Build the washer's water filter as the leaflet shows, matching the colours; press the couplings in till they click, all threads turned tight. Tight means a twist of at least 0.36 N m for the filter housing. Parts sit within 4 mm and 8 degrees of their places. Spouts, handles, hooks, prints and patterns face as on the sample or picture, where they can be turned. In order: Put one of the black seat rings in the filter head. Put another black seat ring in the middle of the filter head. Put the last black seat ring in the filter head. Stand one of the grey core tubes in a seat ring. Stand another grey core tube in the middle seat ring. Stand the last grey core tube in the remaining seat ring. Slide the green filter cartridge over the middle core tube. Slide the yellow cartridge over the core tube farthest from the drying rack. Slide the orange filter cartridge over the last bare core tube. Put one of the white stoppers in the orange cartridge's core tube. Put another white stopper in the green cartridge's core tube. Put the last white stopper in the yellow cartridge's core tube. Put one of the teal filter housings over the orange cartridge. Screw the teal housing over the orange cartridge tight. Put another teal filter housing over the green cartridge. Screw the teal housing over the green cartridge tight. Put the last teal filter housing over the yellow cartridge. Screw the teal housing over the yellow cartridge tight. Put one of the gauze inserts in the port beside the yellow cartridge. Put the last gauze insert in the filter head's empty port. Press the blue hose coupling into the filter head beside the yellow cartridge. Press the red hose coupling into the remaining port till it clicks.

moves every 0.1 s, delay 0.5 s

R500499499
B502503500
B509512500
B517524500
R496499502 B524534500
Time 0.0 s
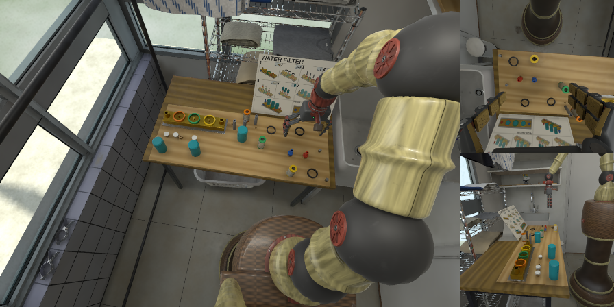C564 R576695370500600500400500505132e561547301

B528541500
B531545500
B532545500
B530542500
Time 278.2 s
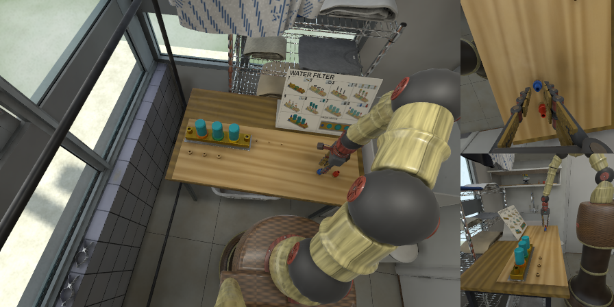C564 R614745352500600500531500595028e592580316

R499501499
hold
hold
hold
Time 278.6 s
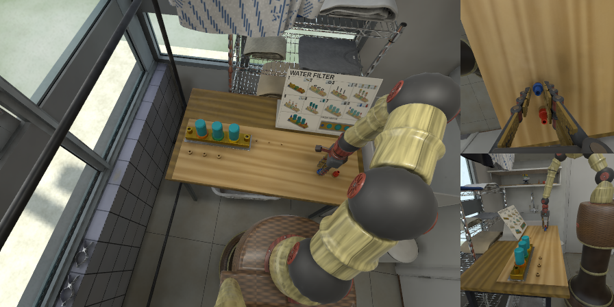C564 R614751352500600500531500595028e593585318

hold
R499498499
hold
hold
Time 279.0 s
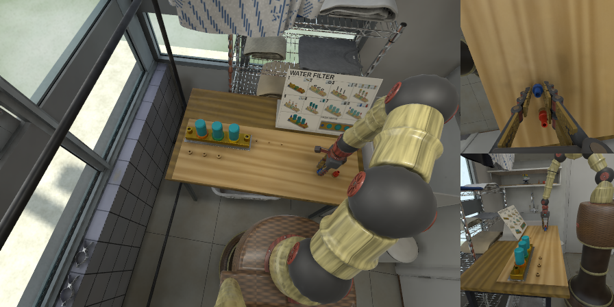C564 R614753352500600500531500595024e594586319

R499492499
R498485499
R493477502
R486471505
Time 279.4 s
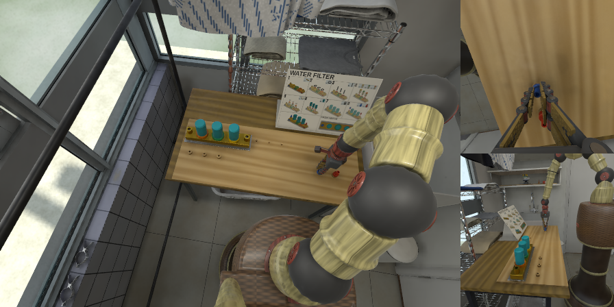C564 R614753352500600500531500595012e594586319

R474470512
R463473517
R456479521
R453484523
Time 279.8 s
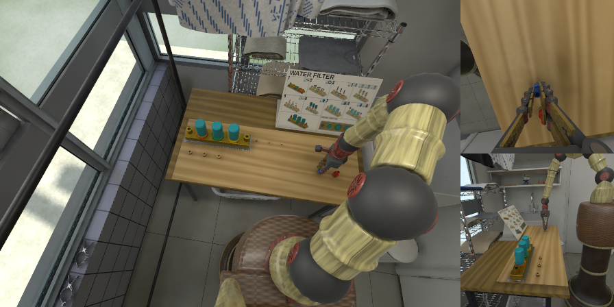C564 R614750352500600500531500595012e593584317

R451488523
R451490523
R451491523
R451492523
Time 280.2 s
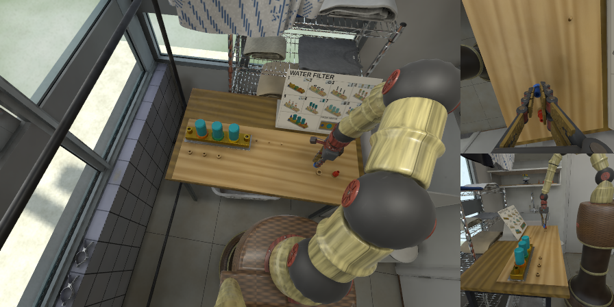C564 R603738357500600500531500595012e583575317

R450492524
R450492523
R451493523
R452493523
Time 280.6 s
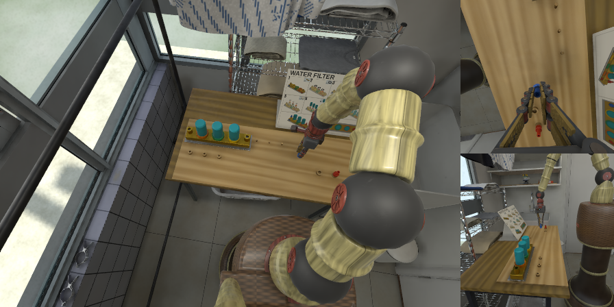C564 R583733367501600500531500595012e569571320

R452494524501500502500
R452496523
R455499522
R459503520
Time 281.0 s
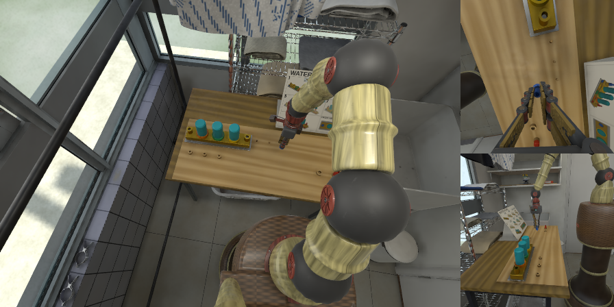C564 R561729378501600500531500595012e556571323

R469508515
R479512510
R490512504
R499508500
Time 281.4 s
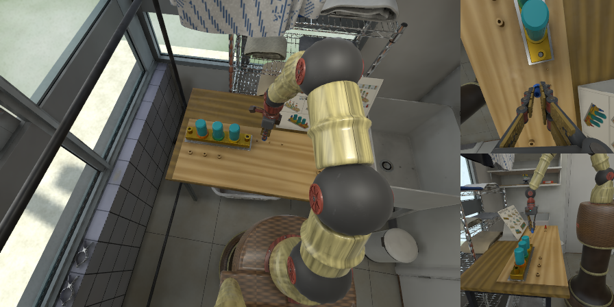C564 R540727388500600500531500595012e544573326

R502503499
hold
hold
hold
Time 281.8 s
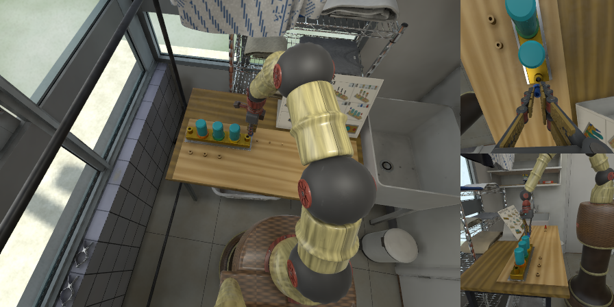C564 R526731395499600500531500595012e537579330

hold
R502498499
R503498498
hold
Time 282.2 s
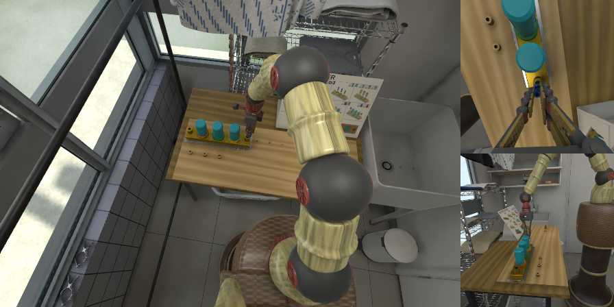C564 R525734396499600500531500595012e536581331

hold
hold
hold
hold
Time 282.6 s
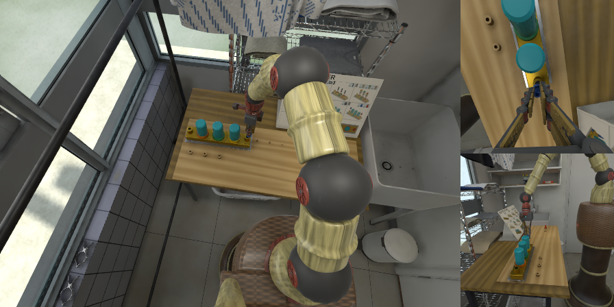C564 R525734396499600500531500595012e536581332

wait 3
R499500500
R497503501
R496504502
R496503502
hold
R500500499
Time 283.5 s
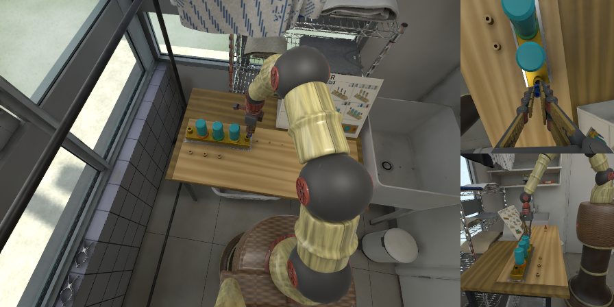C564 R526734395499600500531500595012e536581331

hold
R501500498
R501500499
R501501499
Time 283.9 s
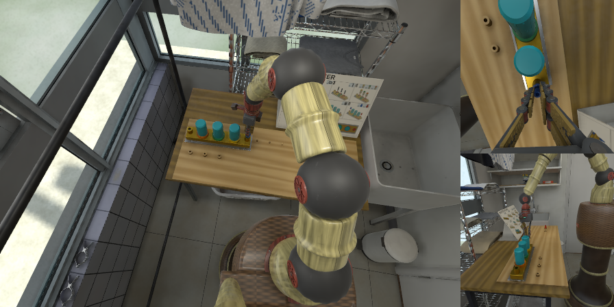C564 R524736397499600500531500595012e535583333

R501500499
R501500498
hold
hold
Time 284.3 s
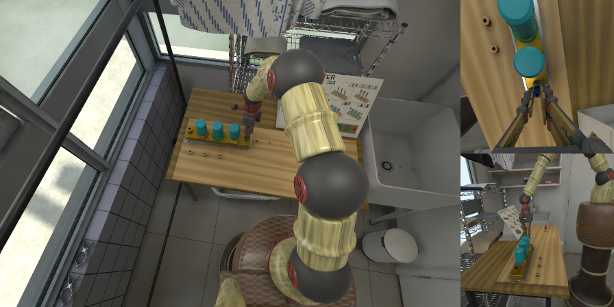C564 R523737397499600500531500595012e535584333

hold
R501501498
R501502498
R501504497
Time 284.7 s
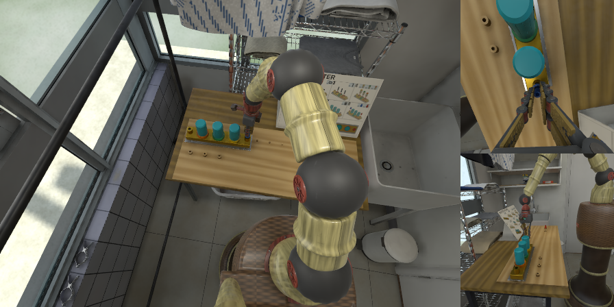C564 R524737397499600501531500595012e535584333

R501506497
R501508497
R501509497
R501511496
R501512496
R501514496
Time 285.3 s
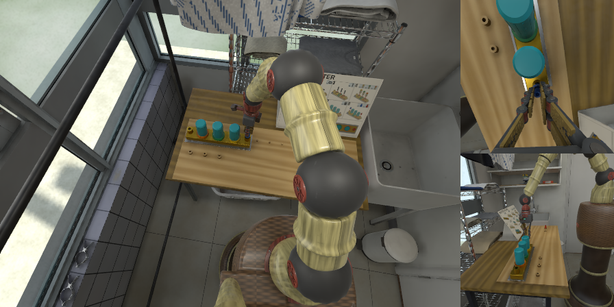C564 R523738397499600501531500595012e535585334

R501516496
R501517495
R501517495500500500500
R501517495
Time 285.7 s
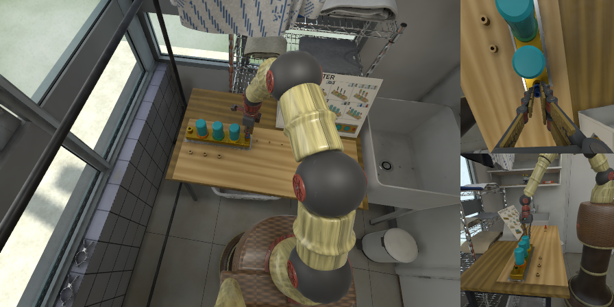C564 R523738398499600501531499595012e534586335

R501517495
hold
hold
hold
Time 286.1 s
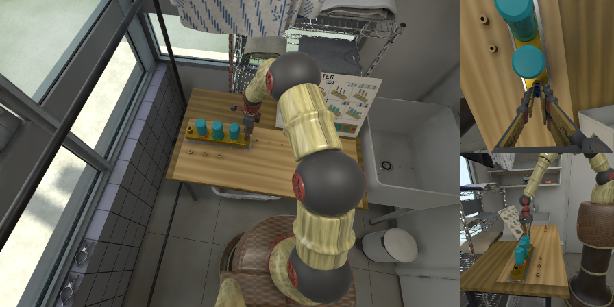C564 R523739399499600501532499595012e534587337

R501517495
R501518495
R501519495
R501520494
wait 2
R501515495
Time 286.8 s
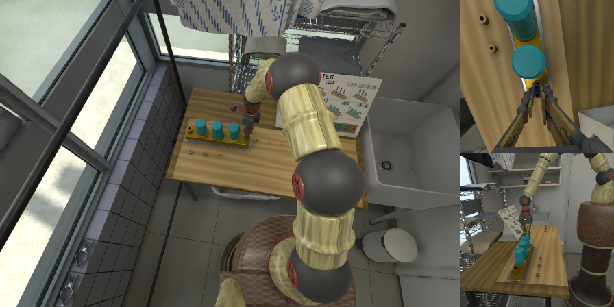C564 R523739399499600501532499595012e534587337

R501513495
R501511496
R501507496
R501504497
R501501498
R501500498
R501498498
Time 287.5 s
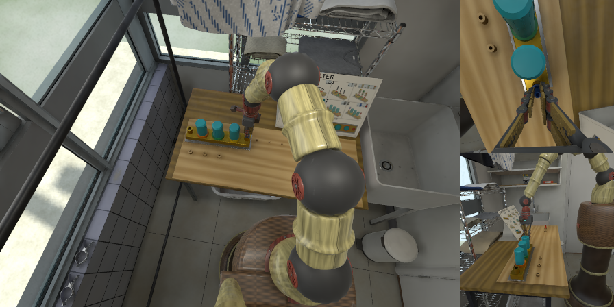C564 R523740399499600501531499595012e534588337

R501497498
hold
R501496498
hold
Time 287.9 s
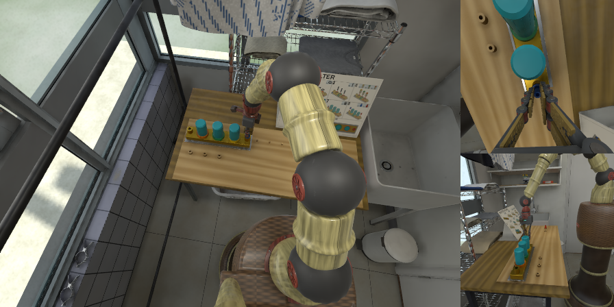C564 R523740397499600501532499595012e534587335

hold
R501496498500500500511
Re498503508
hold
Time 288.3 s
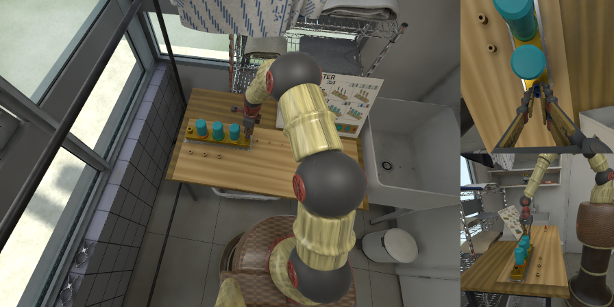C564 R524740396499600501532499595012e535586334

hold
hold
R500499500
hold
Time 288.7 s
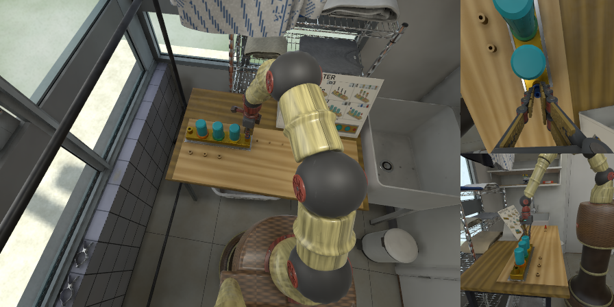C564 R524740396499600501531499595012e535586333

hold
hold
hold
hold
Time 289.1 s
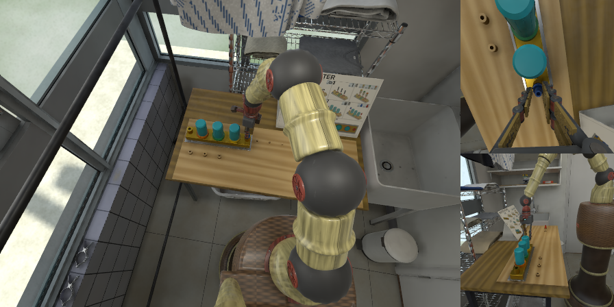C564 R524739396499600501532499595023e534585334

R501493499
R501487499500500500505
R503480499
R506476497
R517477492
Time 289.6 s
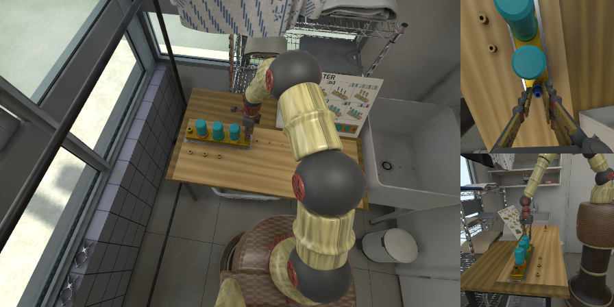C564 R523739396499600501532499595023e534585334

R529481486
R540487482
R546492480
R548496479499500500500
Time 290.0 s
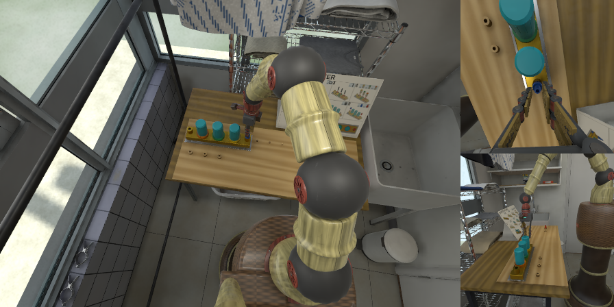C564 R524734396499600501531499595023e535582332

R548499478
R548500478
R548501478
R548501479
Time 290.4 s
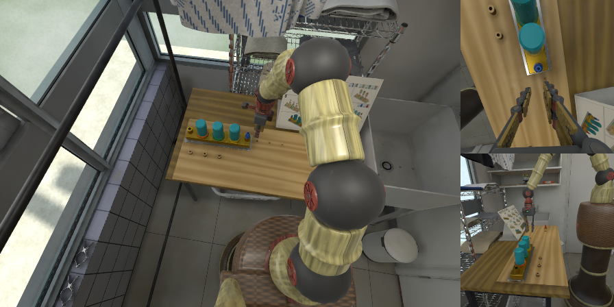C564 R538727391499600501531499595028e542574328

R548501478
R549500479
R549501478
R548502478
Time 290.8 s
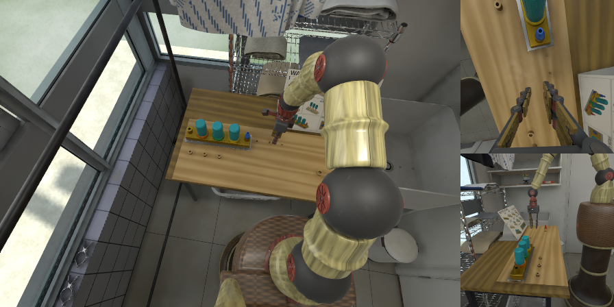C564 R558727382499600501531500595028e553570324

R548502479
R548501479
R547501479
R547502478
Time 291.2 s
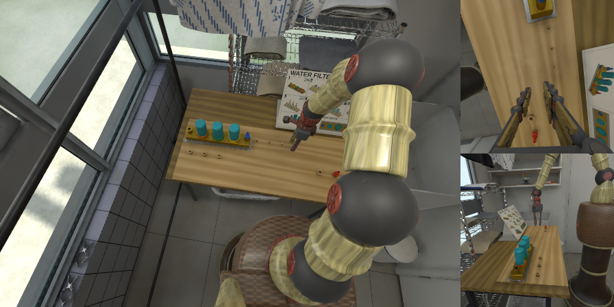C564 R579728373499600501531500595028e566569320

R547504479
R547507479
R546510480
R540514482
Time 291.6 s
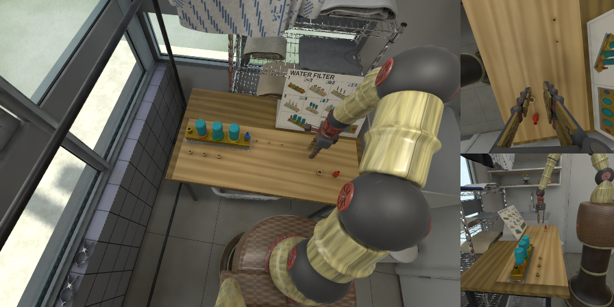C564 R600729364499600501532500595028e578569316

R533517485
R522520490
R512520494
R504515497
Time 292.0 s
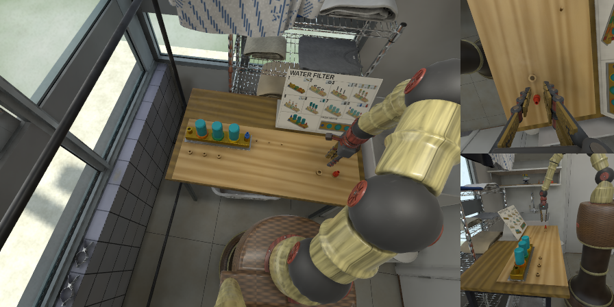C564 R621732355498600501532500595028e591572312

R501508499
R499503499500500499500
hold
hold
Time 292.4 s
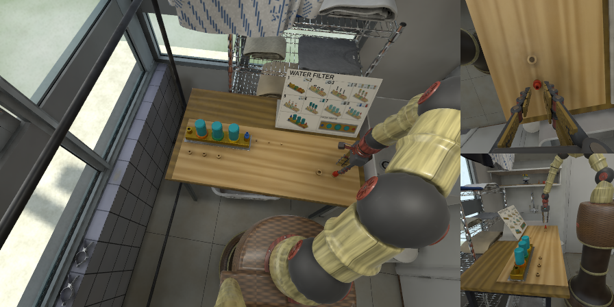C564 R633741350499600500532500595028e601579311

hold
hold
R498498500
R497498500
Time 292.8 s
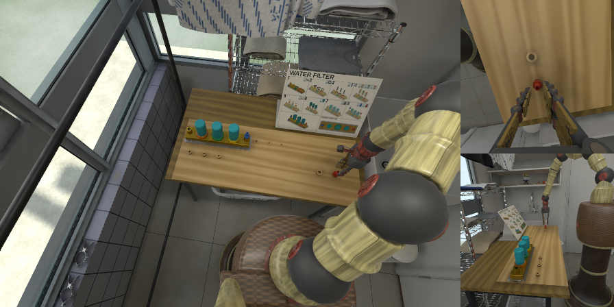C564 R634745349499600500531500595028e603583312

hold
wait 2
R499502498
R499506498
R499510499
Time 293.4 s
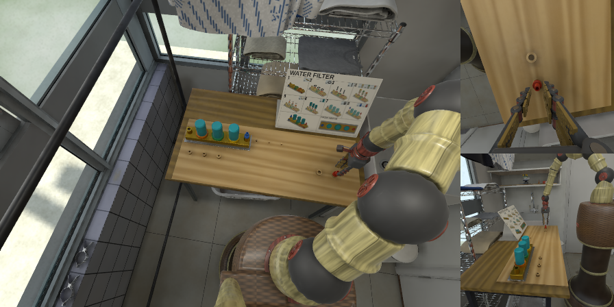C564 R634745349500600500532500595028e603583312

R499512499
R499511499
R499508499500500500472
hold
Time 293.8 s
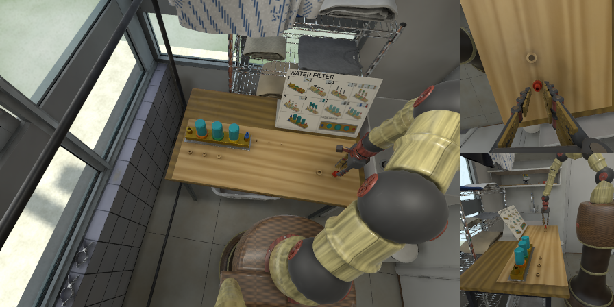C564 R634746349500600500531500595028e603583312

R499500499
hold
hold
hold
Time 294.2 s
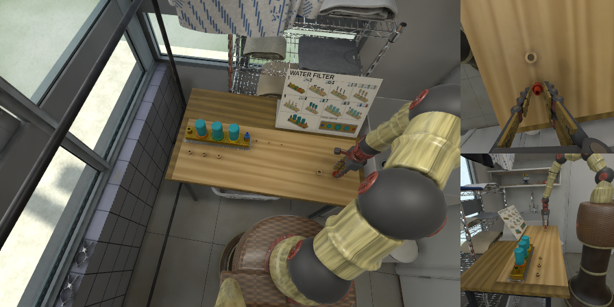C564 R634751349499600500531500595028e605587314

hold
hold
hold
R499493499
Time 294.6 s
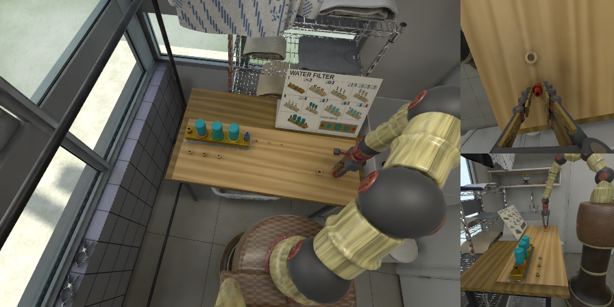C564 R634752349499600500532500595019e605589314

R498486499
R493476501
R485469503
R473467508
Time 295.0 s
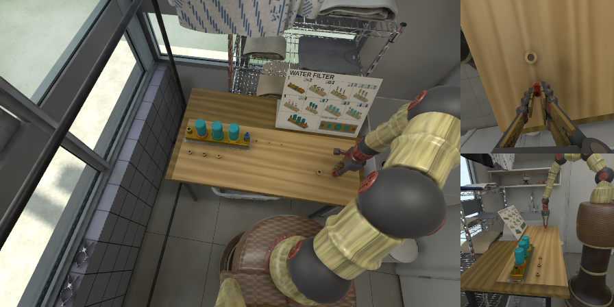C564 R634752349499600500532501595012e605589314

R461471511500500500500
R454476514
R451481515
R450485515
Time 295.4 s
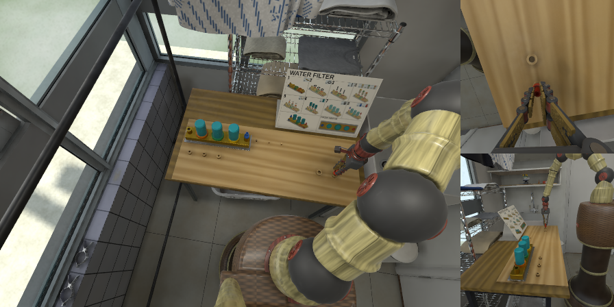C564 R631745350500600500532500595012e603584313

R449486515
R448488515
R448488516
R448489516
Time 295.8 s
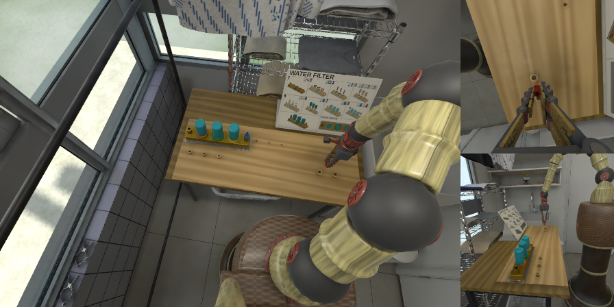C564 R615734355501600500532500595012e591573313

R448488516
R448489516
R449489516
R449489516
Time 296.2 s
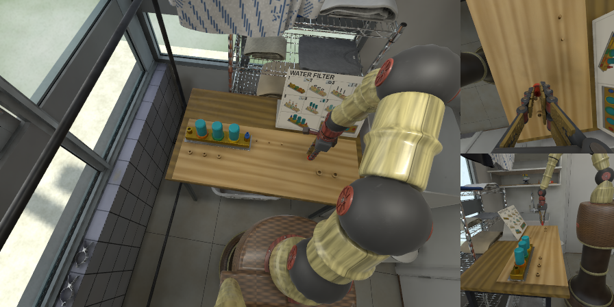C564 R593729362500600500531500595012e577568315

R449488517
R449488516
R449489516
R449489516
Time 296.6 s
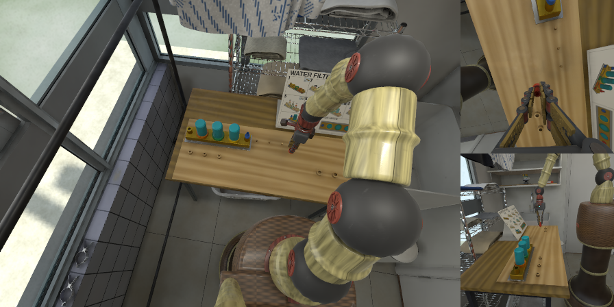C564 R571724369500600500531500595012e563565317

R449489517
R450489516
R450488516
R450488516
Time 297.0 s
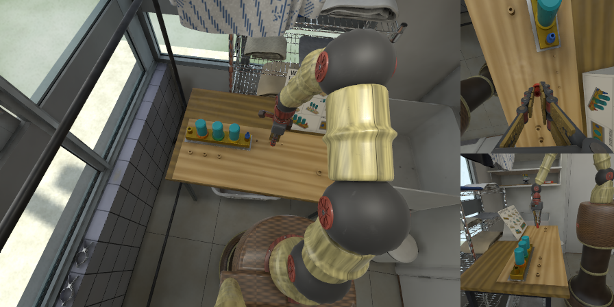C564 R549719376500600500531500595012e550563317

R450488516
R450488516
R450489515
R450489515
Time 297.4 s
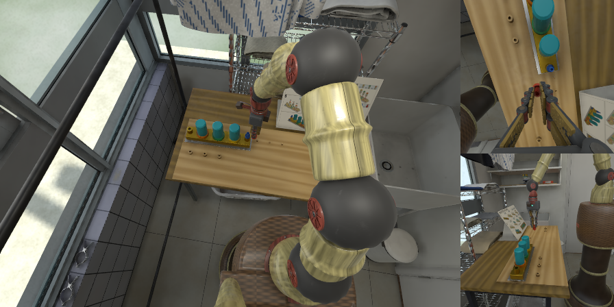C564 R526715383500600500531500595012e538564318

R451488516
R451488516
R450489515
R450493515501500501500
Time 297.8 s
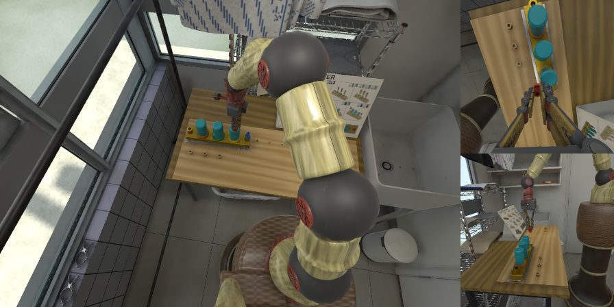C564 R504710391500600500532500595012e527566320

R450497515
R453505514
R458512513
R467521510
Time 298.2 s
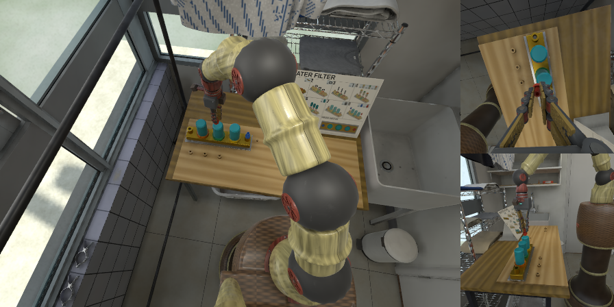C564 R482706398500600500532500595012e517570322

R475528508
R485536504
R492538502
R498535499
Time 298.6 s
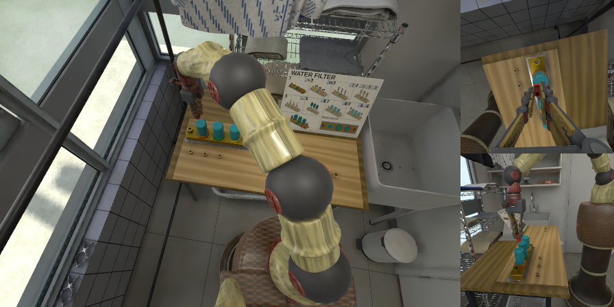C564 R460707405500600500532500595012e506580325

R501528499501500501500
R503518498
R503510498
hold
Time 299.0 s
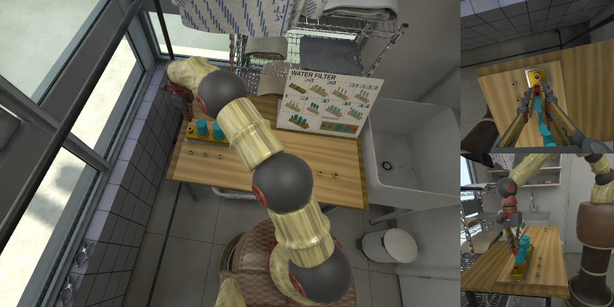C564 R450721408500600500532500595012e498595330

R501499499
hold
hold
R501498499
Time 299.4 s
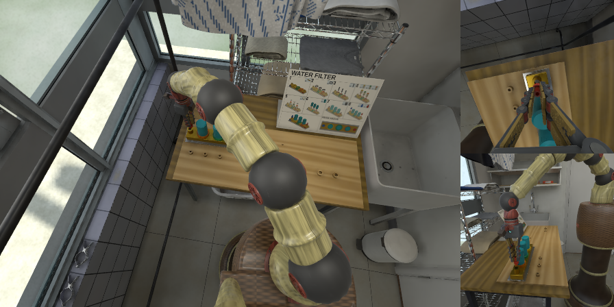C564 R450733408499600500532500595012e496604332

hold
R502498499
R503497498
R503497498
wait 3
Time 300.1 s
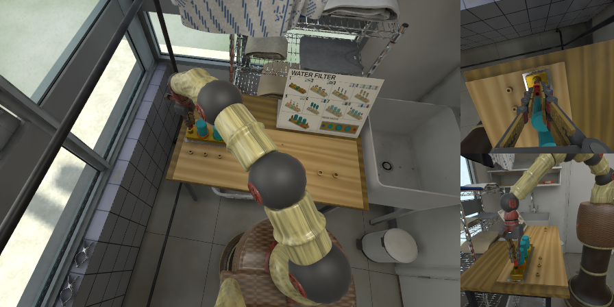C564 R450733408499600501531500595012e496604332

hold
hold
hold
hold
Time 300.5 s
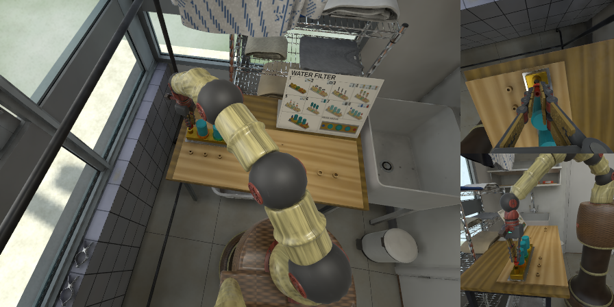C564 R450733408499600501532500595012e497604332

hold
R499500499
R496502499
R495504499
R496503499
R499502499
hold
R502499498
R501499498
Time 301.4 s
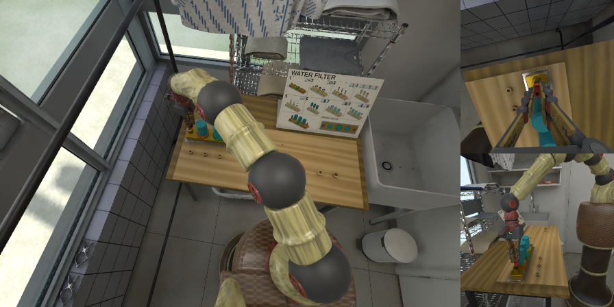C564 R449734408499600500531500595012e496605333

R501500499
hold
R501500499
hold
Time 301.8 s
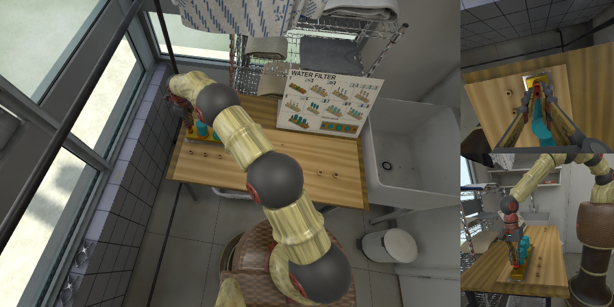C564 R448736408499600500531500595012e495607333

R501499498
hold
hold
R502499498
